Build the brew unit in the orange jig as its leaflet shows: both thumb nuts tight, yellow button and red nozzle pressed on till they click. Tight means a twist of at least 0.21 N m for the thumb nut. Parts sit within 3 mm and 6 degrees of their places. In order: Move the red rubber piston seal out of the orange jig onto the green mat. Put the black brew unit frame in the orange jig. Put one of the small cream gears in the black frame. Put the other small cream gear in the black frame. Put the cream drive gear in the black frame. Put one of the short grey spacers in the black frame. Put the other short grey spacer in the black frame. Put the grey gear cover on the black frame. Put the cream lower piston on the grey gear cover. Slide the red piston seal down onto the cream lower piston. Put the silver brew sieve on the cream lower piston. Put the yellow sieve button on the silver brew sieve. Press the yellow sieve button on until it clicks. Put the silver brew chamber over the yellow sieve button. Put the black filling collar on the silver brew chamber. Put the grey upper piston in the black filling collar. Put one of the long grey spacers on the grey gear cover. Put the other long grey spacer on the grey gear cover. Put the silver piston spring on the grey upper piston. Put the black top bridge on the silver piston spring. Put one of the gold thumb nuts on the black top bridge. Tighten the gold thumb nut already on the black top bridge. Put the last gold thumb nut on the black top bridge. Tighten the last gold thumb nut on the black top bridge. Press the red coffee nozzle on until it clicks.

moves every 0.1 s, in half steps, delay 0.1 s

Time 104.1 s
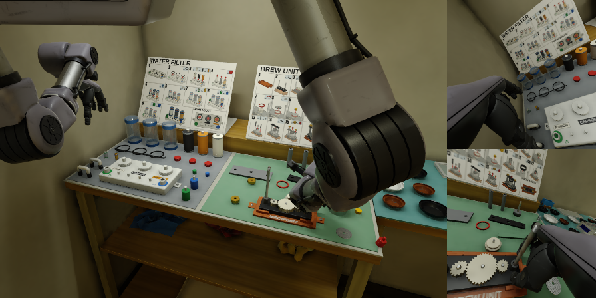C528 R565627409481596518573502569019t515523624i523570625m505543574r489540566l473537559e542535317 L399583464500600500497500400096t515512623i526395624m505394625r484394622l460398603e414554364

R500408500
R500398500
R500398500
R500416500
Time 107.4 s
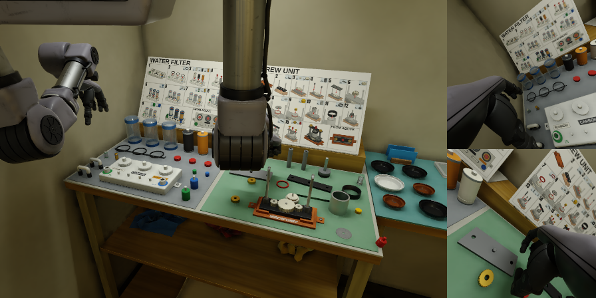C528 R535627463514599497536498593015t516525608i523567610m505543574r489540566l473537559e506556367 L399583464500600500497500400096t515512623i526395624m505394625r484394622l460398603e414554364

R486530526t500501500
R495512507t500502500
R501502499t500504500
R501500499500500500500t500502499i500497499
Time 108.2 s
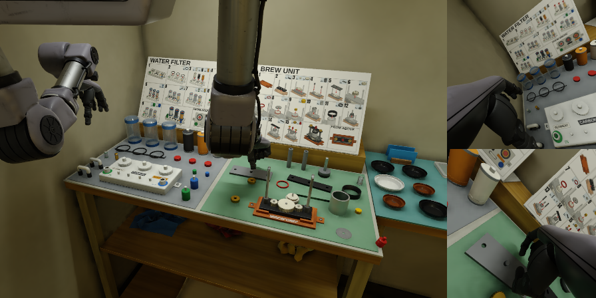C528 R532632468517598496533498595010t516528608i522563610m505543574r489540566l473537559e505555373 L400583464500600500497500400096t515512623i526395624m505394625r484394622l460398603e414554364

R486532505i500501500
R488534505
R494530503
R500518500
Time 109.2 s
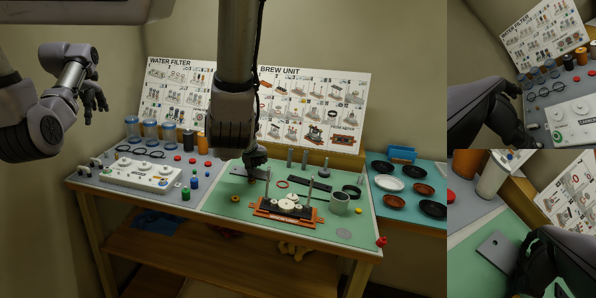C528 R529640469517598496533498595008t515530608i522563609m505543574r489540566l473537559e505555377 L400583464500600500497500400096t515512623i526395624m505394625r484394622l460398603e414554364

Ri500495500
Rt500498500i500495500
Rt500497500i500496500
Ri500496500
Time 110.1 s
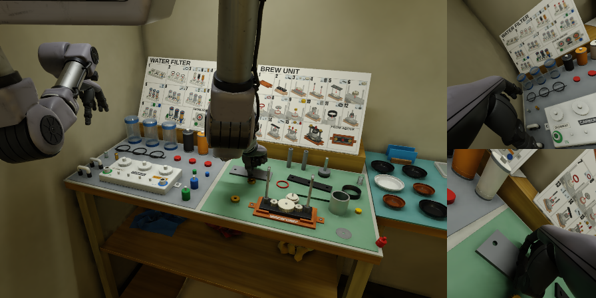C528 R529640469517598496533498594000t516533608i521553609m505543573r489540565l473537559e505555377 L399583464500600500497500400096t515512623i526395624m505394625r484394622l460398603e414554364

Rt501509496i499492495m500500497r500500497l500500497
Rt501510496i499491494m500500497r500500497
Rt501508497i499492495m500500497l500500498
Rt501505498i499495497m500500497r500500497l500500498
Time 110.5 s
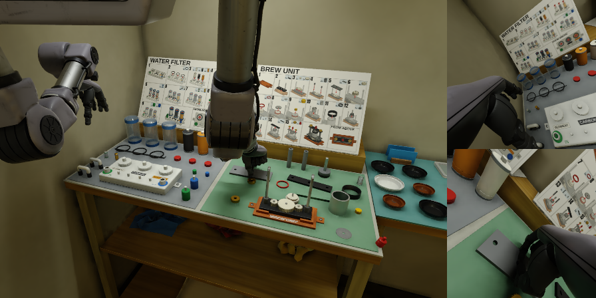C528 R529640469517598496533498594000t515534608i521553609m505543569r489540561l473537556e505555377 L399583464500600500497500400096t515512623i526395624m505394625r484394622l460398603e414554364

Rt502504499i500496498m500500497l500500498
R500500500m500500497r500501497l500501498
R500492500m500500497l500501498
R500484500m500501498
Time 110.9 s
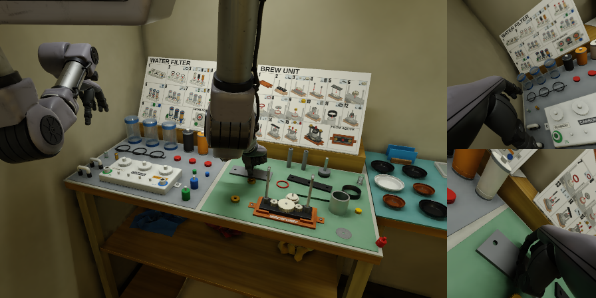C528 R529640469517598496533498594000t516534608i521553609m505544565r488541557l473538553e505555377 L399583464500600500497500400096t515512623i526395624m505394625r484394622l460398603e414554364

R502472496r500501499l500501499
R505462487
R511442471t501505498i500495497l500501499
R517420457t501506497i500494496m500501499l500501499
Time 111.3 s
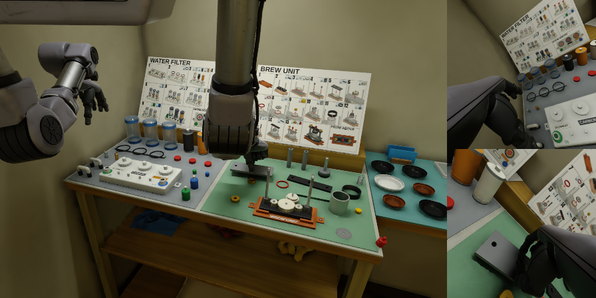C528 R531631466517599497533498594000t515534608i521553609m505544564r488542557l472539552e504556369 L399583464500600500497500400096t515512623i526395624m505394625r484394622l460398603e414554364

R522414450t501507497i499493496r500501499
R520412448t501508496i499492495
R522408447t502509496
R522410444t502510496i499491494
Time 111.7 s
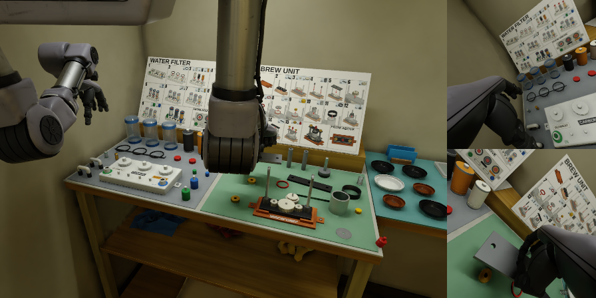C528 R535611454517599497533498595000t515534608i521553609m505545563r488543556l472540551e505556354 L399583464500600500497500400096t515512623i526395624m505394625r484394622l460398603e414554364

R525414439
R530426432i499490494
R533444421t503510495
R536462409
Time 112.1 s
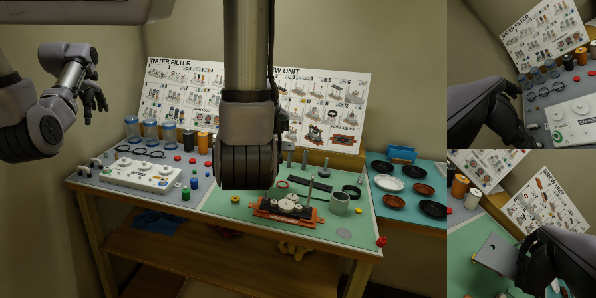C528 R541595439517599497533498595000t514534608i521553610m505545563r488543556l472540551e513553338 L399583464500600500497500400096t515512623i526395624m505394625r484394622l460398603e414554364

R539486401
R539508404
R531524422
R522532441
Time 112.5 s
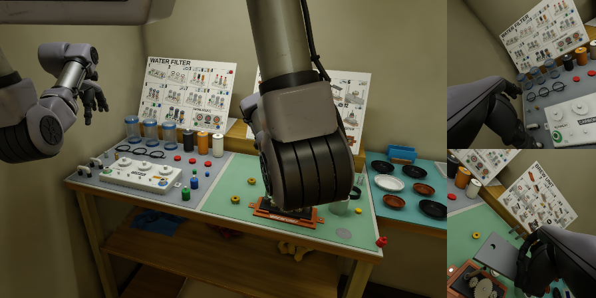C528 R549596419517598496533498595000t515534608i521553610m505545563r488543556l472540551e528541317 L400583464500600500497500400096t515512623i526395624m505394625r484394622l460398603e414554364

R511522468
hold
hold
hold
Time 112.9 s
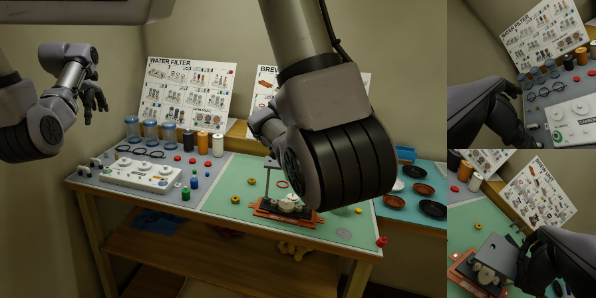C528 R550599415517598496533498595000t515534608i521553610m505545563r488543556l472540551e531538314 L399583464500600500497500400096t515512623i526395624m505394625r484394622l460398603e414554364

R500510503500510503500
R500518503503518503500
R499520501503516503500
R500518500501512501500
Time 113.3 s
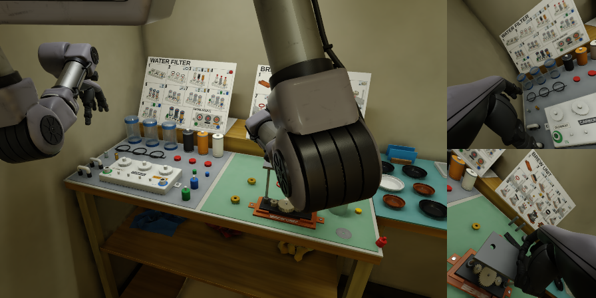C528 R550602416514599496542498591000t515534608i521553610m505545563r488543556l472540551e528540315 L399583464500600500497500400096t515512623i526395624m505394625r484394622l460398603e414554364

R500516500
R499512501500502500500
R500506500
hold
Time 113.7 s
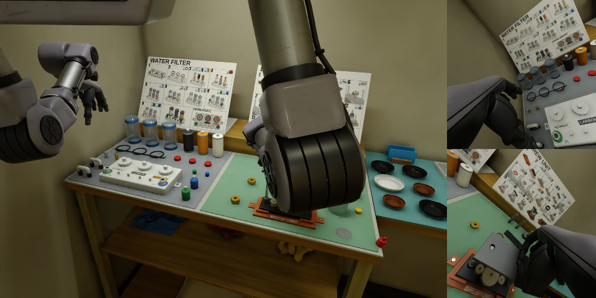C528 R550604416514599496544498590000t515534608i521553610m505545563r488543556l472540551e526541316 L399583464500600500497500400096t515512623i526395624m505394625r484394622l460398603e414554364

R500500500
hold
R500504500
R500526500
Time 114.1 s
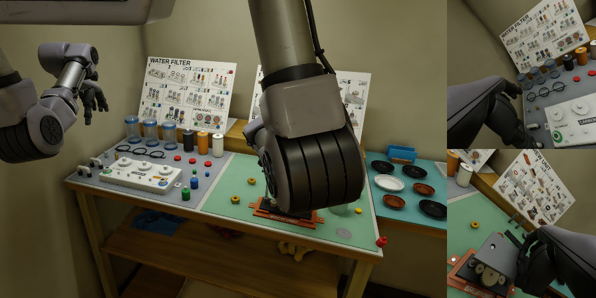C528 R550605416514599496544498590000t515534608i521553610m505545563r488543556l472540551e525541316 L400583464500600500497500400096t515512623i526395624m505394625r484394622l460398603e414554364

R500550500
R500560500
R500564500
R500564500
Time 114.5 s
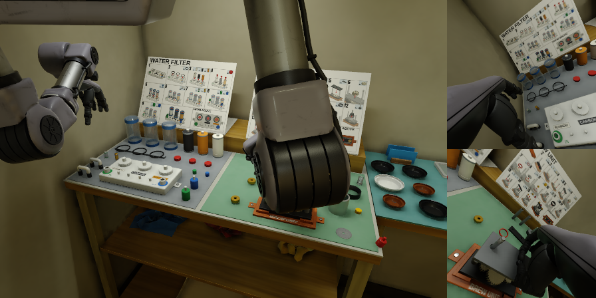C528 R550617416514599495544498590000t515534608i521553610m505545563r488543556l472540551e522544320 L399583464500600500497500400096t515512623i526395624m505394625r484394622l460398603e414554364

R500564500
R500552500
R500538500
R500522500
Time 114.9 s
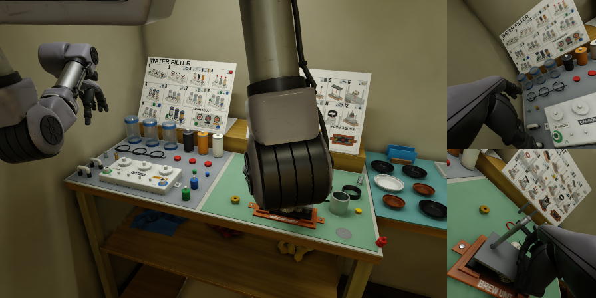C528 R550629416514599496544498590000t515534608i521553610m505545563r488543556l472540551e520546324 L399583464500600500497500400096t515512623i526395624m505394625r484394622l460398603e414554364

R500512500t503508496i500492495
Rt501503499i500497499
Rt500500501i500501500
hold
Rt500499500i500502500
Rt500498500
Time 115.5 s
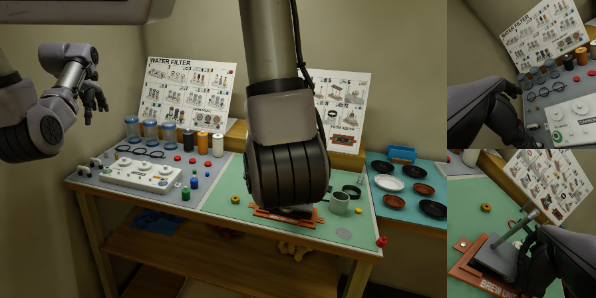C528 R550630416514599496544497590002t514532608i521554609m505545563r488543556l472540551e520546324 L400583464500600500497500400096t515512623i526395624m505394625r484394622l460398603e414554364

Rt500496500i500503500
Rt501492501i501510500m500499503r500499503l500499502
Rt501489501i501515500m500498507r500498506l500498505
Rt502490501i502514501m500498507r500497507l501498505
Rt502493501i501510501m500500506r500498506l500499505
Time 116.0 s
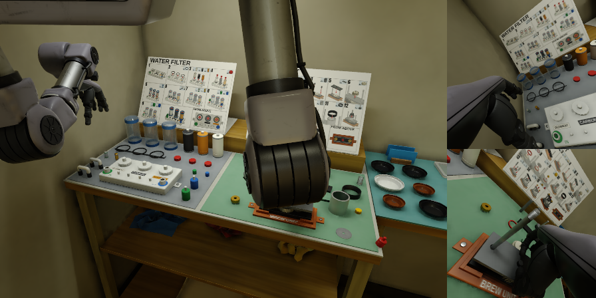C528 R550630416514599496544497590017t515523608i523568609m505543569r489541561l473538556e520547324 L400583464500600500497500400096t515512623i526395624m505394625r484394622l460398603e414554364

Rt500502501i500500501m500500505r500499505l500500504
Rt500503500i500496500m500500503r500500502l500500502
Rt500507499i499492498m500500499r500501498l500500499
Rt501509497i499490496m500500497r500500497l500500497
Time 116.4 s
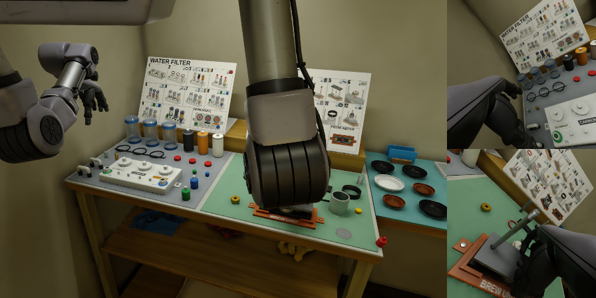C528 R550630416514599496544497590014t516525608i523566609m505543573r489540565l473538559e520547324 L400583464500600500497500400096t515512623i526395624m505394625r484394622l460398603e414554364

Rt501509498m500500497r500500497
Ri499495499m500500497r500500497l500500498
Rt499495501i500507504m500500504r500500504l500500503
Rt499493503
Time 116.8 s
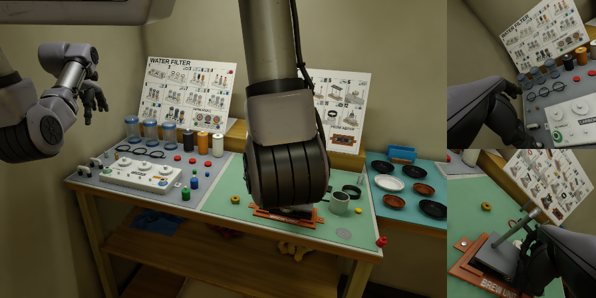C528 R550630416514599496544498590005t516532606i522560607m505543571r489540562l473538557e520547324 L399583464500600500497500400096t515512623i526395624m505394625r484394622l460398603e414554364

Rt499493503r500500504
Rt499497501
R501498499t499498501i500502501
R500482500
